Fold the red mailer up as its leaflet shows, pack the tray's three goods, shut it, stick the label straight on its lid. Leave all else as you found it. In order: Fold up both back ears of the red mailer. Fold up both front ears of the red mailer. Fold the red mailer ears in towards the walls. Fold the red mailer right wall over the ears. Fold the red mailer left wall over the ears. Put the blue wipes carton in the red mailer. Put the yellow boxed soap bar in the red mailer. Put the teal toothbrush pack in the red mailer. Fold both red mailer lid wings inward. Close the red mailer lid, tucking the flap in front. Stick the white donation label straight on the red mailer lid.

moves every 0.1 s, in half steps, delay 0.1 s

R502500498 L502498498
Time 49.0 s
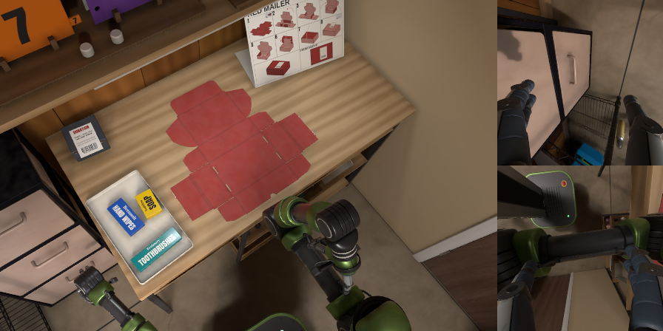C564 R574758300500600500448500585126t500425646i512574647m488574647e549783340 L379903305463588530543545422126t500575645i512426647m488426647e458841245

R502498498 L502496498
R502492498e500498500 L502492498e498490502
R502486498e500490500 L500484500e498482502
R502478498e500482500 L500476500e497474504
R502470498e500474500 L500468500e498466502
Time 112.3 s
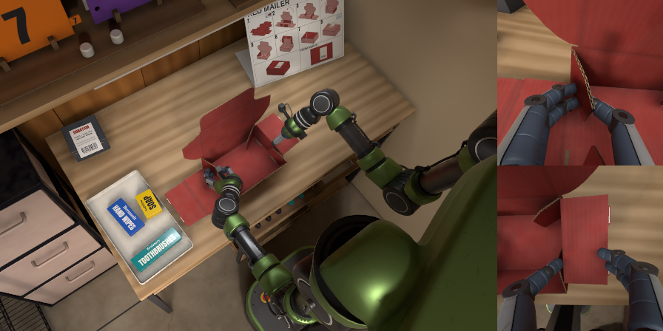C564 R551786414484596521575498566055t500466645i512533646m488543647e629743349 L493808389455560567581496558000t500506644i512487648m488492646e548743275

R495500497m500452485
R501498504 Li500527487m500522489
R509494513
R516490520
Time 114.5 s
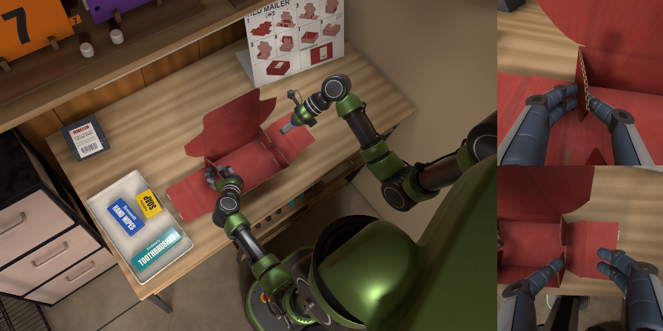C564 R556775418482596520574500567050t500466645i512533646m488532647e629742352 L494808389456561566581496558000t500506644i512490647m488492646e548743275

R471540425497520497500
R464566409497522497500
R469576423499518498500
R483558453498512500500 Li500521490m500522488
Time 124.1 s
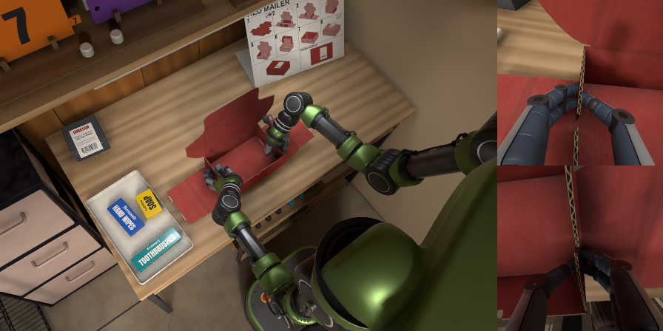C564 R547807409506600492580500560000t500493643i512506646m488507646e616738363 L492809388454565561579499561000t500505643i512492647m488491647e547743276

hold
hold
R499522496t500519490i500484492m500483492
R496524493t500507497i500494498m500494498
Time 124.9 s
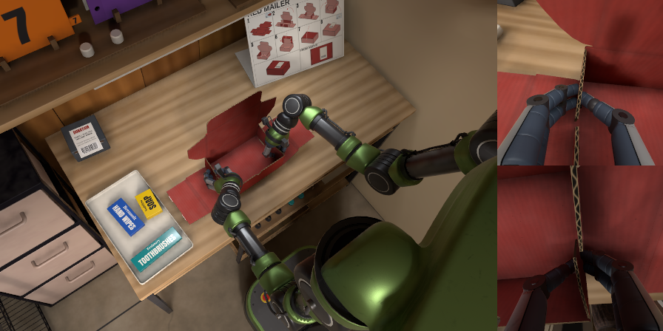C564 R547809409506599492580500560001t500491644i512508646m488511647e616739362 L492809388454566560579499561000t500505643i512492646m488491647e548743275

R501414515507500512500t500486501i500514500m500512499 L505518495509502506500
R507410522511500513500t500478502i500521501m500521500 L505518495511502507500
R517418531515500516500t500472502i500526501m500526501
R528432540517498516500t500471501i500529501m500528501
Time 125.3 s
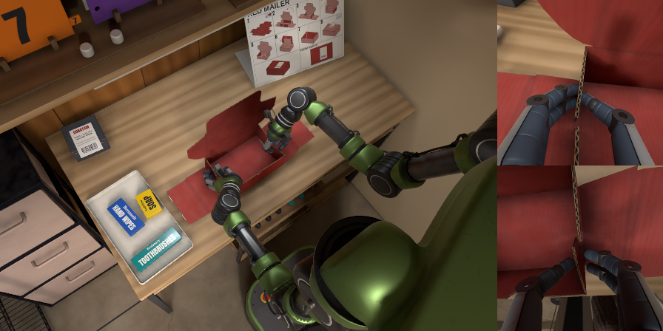C564 R547795411499600497580502560031t500475645i512522646m488524646e619740360 L492809388454565561579499561000t500505643i512492646m488491647e548743275

R544454550520498519500t500471500i500530500m500528500
R556474559526498521500t500473499i500530499m500528499
R567488565528500521500t500475499i500523499m500522499
R570494568530500522500t500484499i500517499m500517499
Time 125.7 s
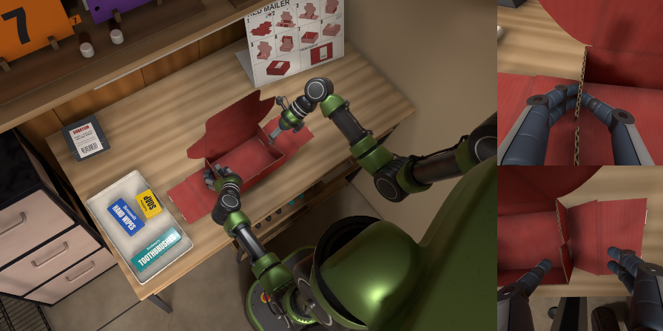C564 R554788421488599509579504561099t500441646i512557647m488557647e626742356 L492809388454565561579499561000t500505643i512492646m488491647e548743275

R570498566526500521500t500492500
R569502564522500518500
R567506562519500515500
R566508559515498514500
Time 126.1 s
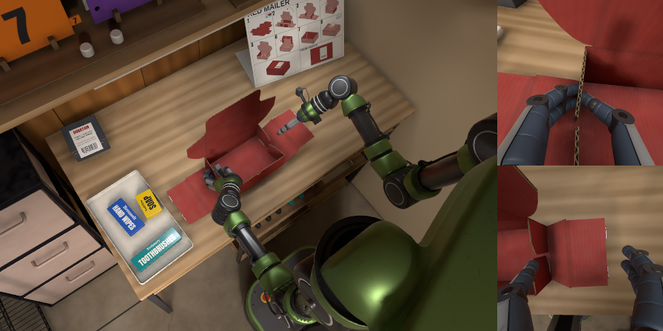C564 R566787432476594524578505562124t500429646i512570646m488570646e631742353 L492809388454565561579499561000t500505643i512492646m488491647e548743275

R563514554512498511500
R562516552508498510500
R562518550506498510500
R561520547504498509500
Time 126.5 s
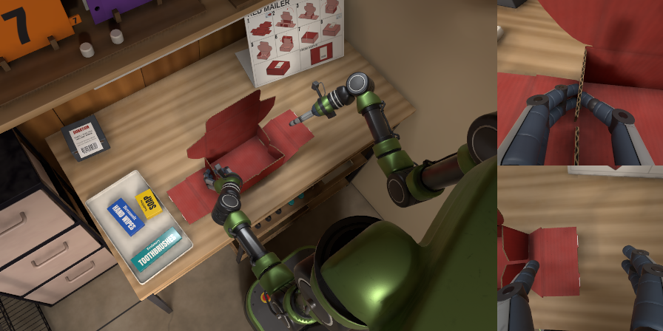C564 R577789442468590529577506563124t500429646i512570646m488570646e633742355 L492809388454565561579499561000t500505643i512492646m488491647e548743275

R557526545502498507500
R548536540501498506500
R539546534501498504500
R531556526499498504500
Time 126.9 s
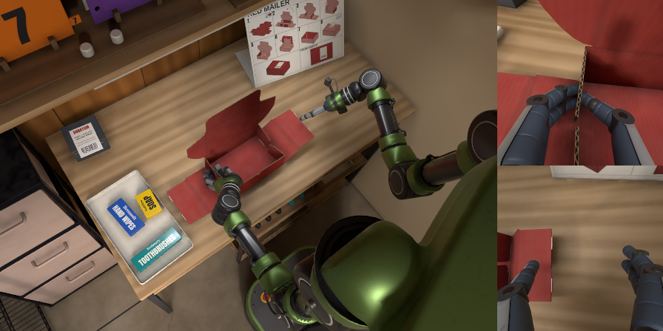C564 R586794450463588530576509565124t500429646i512570646m488570646e634741360 L492809388454565561579499561000t500505643i512492646m488491647e548743275

R521566517499498504500
R510570509497498503500
R495550497
R479524485500498502500
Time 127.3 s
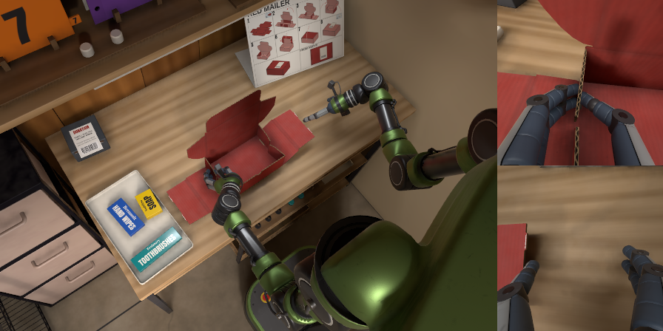C564 R590806453461587528575512566124t500429646i512570646m488570646e634740365 L492809388454565561579499561000t500505643i512492646m488491647e548743275

R468502478497498503500
R466490477495496505500
R466480479490494508500
R465474481487492509500
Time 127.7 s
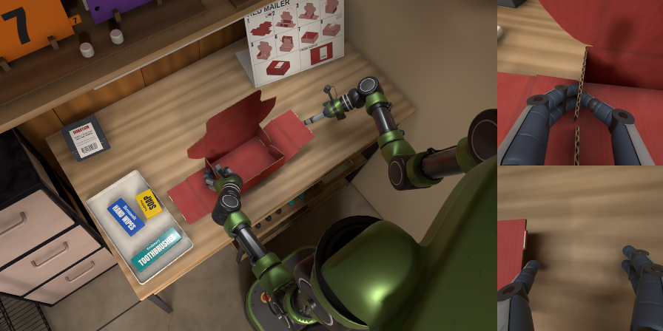C564 R585806450458587526573515566124t500429646i512570646m488570646e633740364 L492809388454565561579499561000t500505643i512492646m488491647e548743275

R465472481485490511500
R465472481486492509500
R464470477486494505500
R461468474489496503500
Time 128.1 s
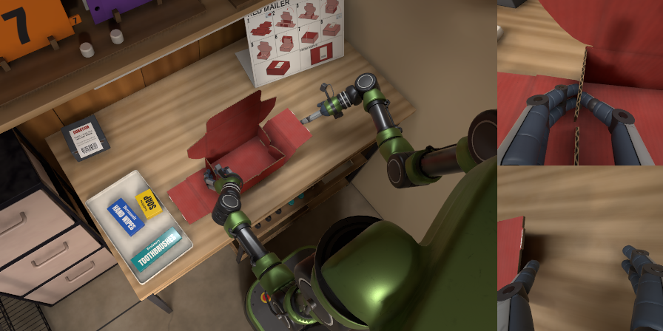C564 R580801446452586517569525568124t500429646i512570646m488570646e632740366 L493809388454565561579499561000t500505643i512492646m488491647e548743275

R459468472489496502500
R461470472492496500500t500499499
R474480479494498499500
R486490490
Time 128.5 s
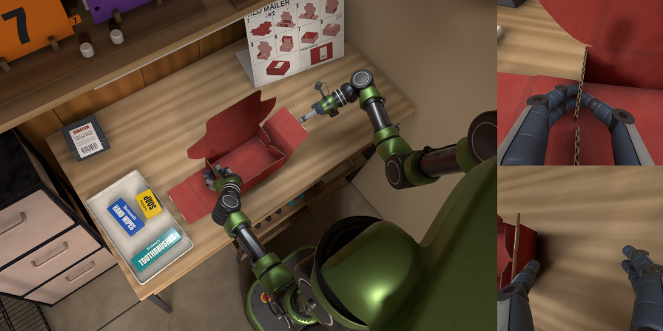C564 R573796442451587510567529568124t500429645i512570646m488570646e631740365 L492809388454565561579499561000t500505643i512492646m488491647e548743275

hold
hold
R498500500
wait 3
R496500499t500501501
hold
hold
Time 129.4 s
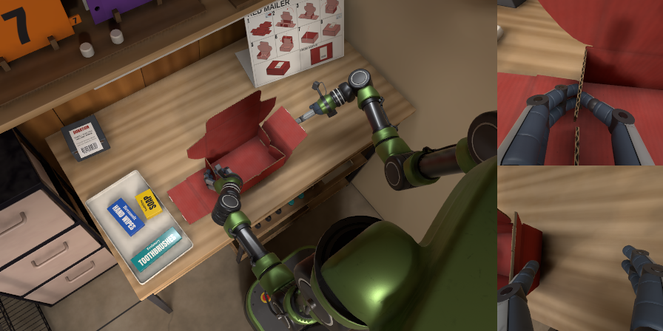C564 R572795441452587510567530568123t500429646i512570646m488570646e631740364 L492809388454565561579499561000t500505643i512492646m488491647e548743275

hold
R491488486498500500500t500504500i500495500m500495500
R482476473497502497500t500511499i500487500m500487500
R470468464495502495500
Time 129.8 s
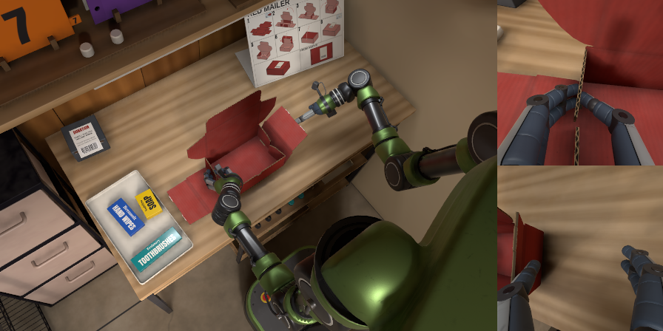C564 R571794439452587509567530568113t500434646i512564647m488565647e631740363 L492809388454565561579499561000t500505643i512492646m488491647e548743275

R462466462496502493500t500510499i500488500m500488500
R456468463496502493500t500512500i500488500m500488500
R454474462498502491500t500513500i500488500m500488500
R452480462498502491500t500505500i500497500m500497500
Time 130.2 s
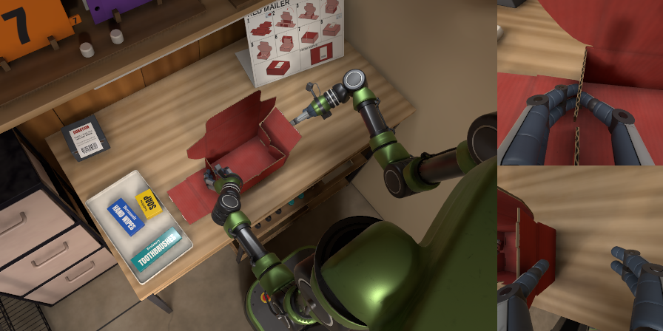C564 R564788433456590508570528566084t500449645i512549647m488550647e630741359 L492809388454565561579499561000t500505643i512492646m488491647e548743275

R450486461498502491500t500514500i500489500m500489500
R448492459497502489500t500524497i500481499m500481499
R448498459497504487500t500524497i500480499m500480499
R447500456499502487500t500493500i500504500m500504500
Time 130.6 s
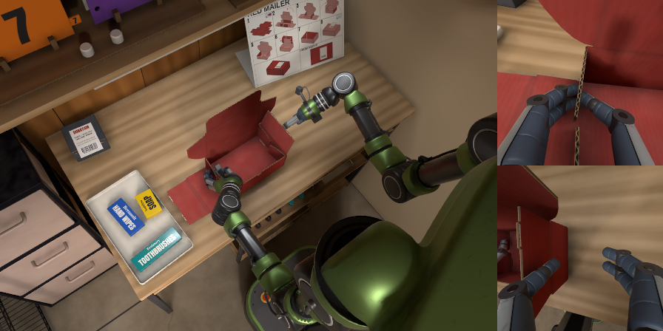C564 R556787426462592507572525564046t500470644i512533646m488534646e628742357 L492809388454565561579499561000t500505643i512492646m488491647e548743275

R447504456498502489500t500480502
R446508458500502492500t500476502
R450510461t500483500
R463508473t500487499
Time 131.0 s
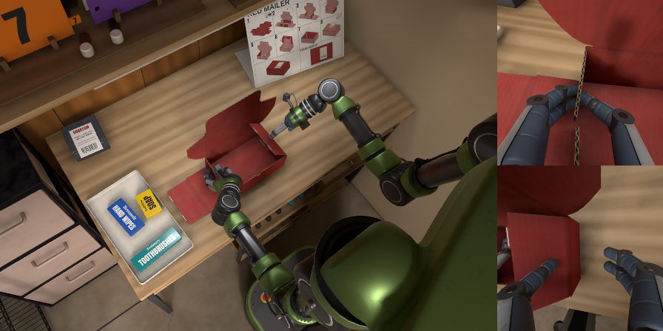C564 R547788418468594507575521563077t500450646i512544647m488544647e627742355 L492809388454565561579499561000t500505643i512492646m488491647e548743275

R481506485
Rt500496499
Rt500499500
Rt500502500
Rt500504500
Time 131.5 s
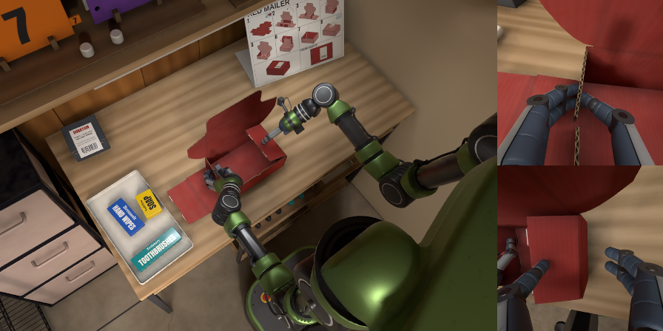C564 R545788417467594507574521563082t500446645i512544647m488545647e627742354 L492809388454565561579499561000t500505643i512492646m488491647e548743275

Rt500505500
Rt500501500i500499500m500499500
R491514494t500506501i500495500m500495500
R479532485500500500500t500507501
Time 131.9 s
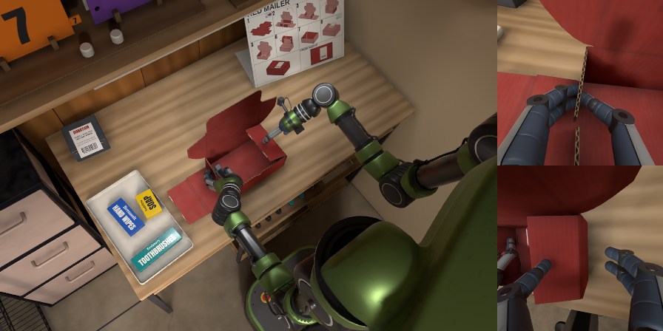C564 R545788417467594507574521563078t500449645i512544647m488544647e627742354 L492809388454565561579499561000t500505643i512492646m488491647e548743275

R471552476500500502500i500495500m500495500
R469566476t500505500i500495500m500495500
R474566479500500498500t500505500i500495500m500495500
R481558485503502495500t500505500i500495500m500495500
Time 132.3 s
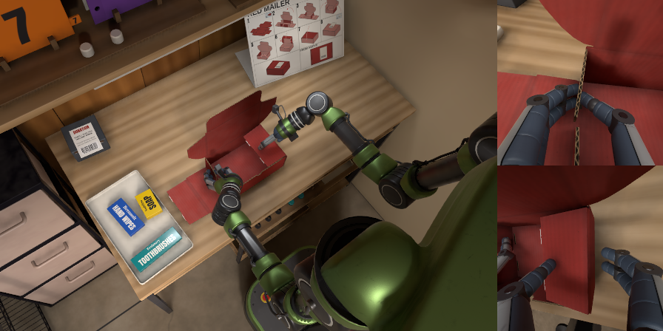C564 R541798413467594507574522563064t500456645i512538647m488538647e626742354 L492809388454565561579499561000t500505643i512492646m488491647e548743275

R489548495511502497500t500505500i500495500m500495500
R495542503520504501500t500499500i500495500m500495500
R498532510527504507500i500499500m500495500
R497520514531504509500t500507499i500496499
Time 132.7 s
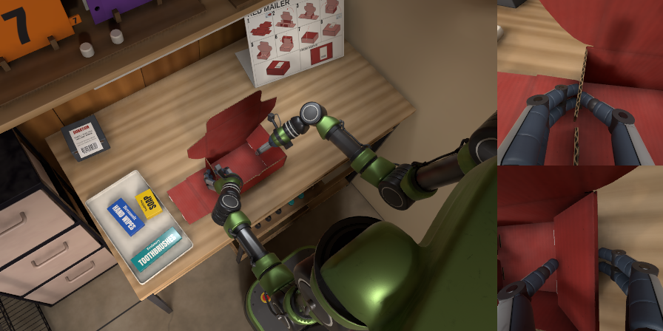C564 R539805413467593516576516564059t500457645i512534647m488533647e627742352 L492809388454565561579499561000t500505643i512492646m488491647e548743275

R498512516535504510500m500498499
R496508516536506513500m500498499
R498508516534506512500t500507500i500496500m500497499
R498506516532506512500i500496500m500496500
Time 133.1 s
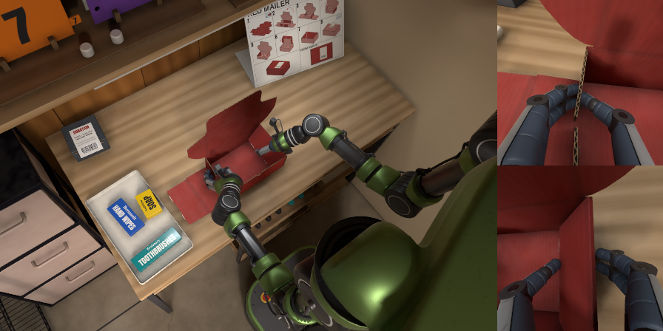C564 R539807416462585535577508564049t500464645i512530646m488530646e631743346 L492809388454565561579499561000t500505643i512492646m488491647e548743275

R498504516529508509500t500505500
Rt500505500i500496500m500496500
R499502506t500505500m500497500
Rt500505500i500497500m500497500
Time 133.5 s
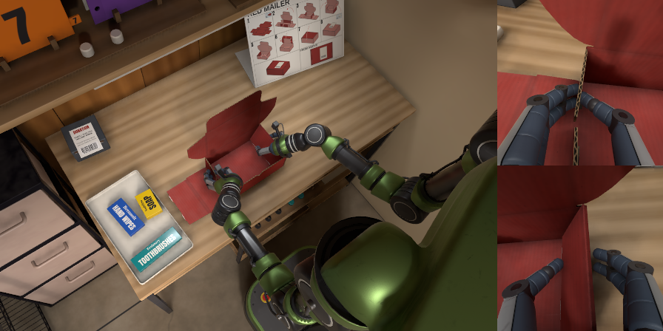C564 R539807418460579547578504562040t500468645i512525646m488525646e633743344 L492809388454565561579499561000t500505643i512492646m488491647e548743275

Rt500505499i500497500m500497500
R498500500t500506499i500496500m500496500 L498502501500500500500
Rt500507498i500495499m500495499
Rt500508499i500495499m500495499 L500500502
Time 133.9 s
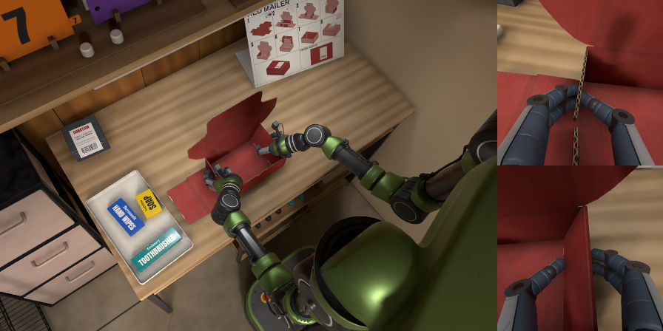C564 R538807418460579547579503562033t500472644i512522646m488522646e634743344 L492809388455566559579499561000t500505643i512492646m488490647e548743275

R500500500t500508499i500494499m500494499
Rt500507499i500493499m500493499
Rt500507498i500492498m500491498
R502500500504502499500t500507498i500490498m500490498 L502508499505500503500
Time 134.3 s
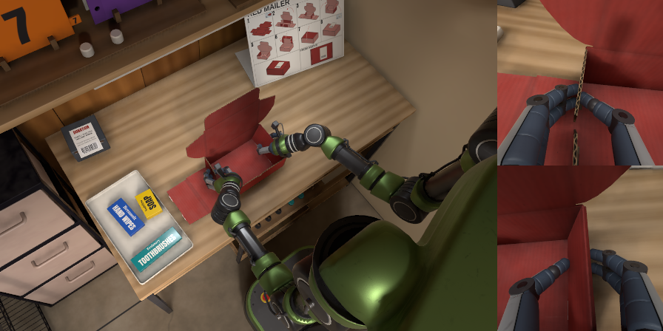C564 R539807419460579547579503562026t500477644i512520646m488520646e634743344 L492808388454565560579499561000t500505643i512492647m488490647e548743275

R504502507515506499500t500508498m500490497 L505518497509500506500
R504502509519508498500t500509498i500490497m500490497 L505524495512500509500
R502502507516508500500t500511497i500491497m500491497 L505526495
R501500506t500512497i500492498m500492498 L505526495508502508500
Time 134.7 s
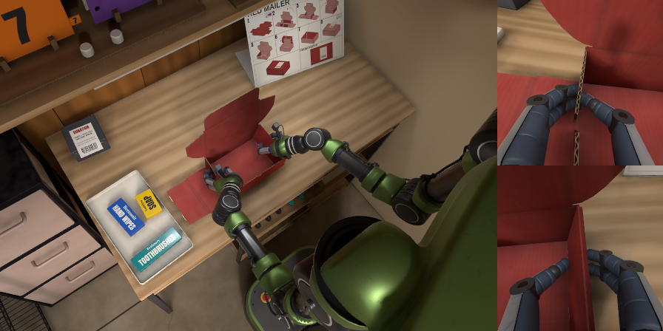C564 R539807419462575554581498559020t500478644i512515645m488515645e635743342 L492808388453564561579499562000t500505643i512492647m488490647e548743275

Rt500513496i500492498m500492498
Rt500514496i500491498m500492498
R499500506500500500500t500515495i500490497m500491497
R499502504496498499500t500515495i500490496m500490497
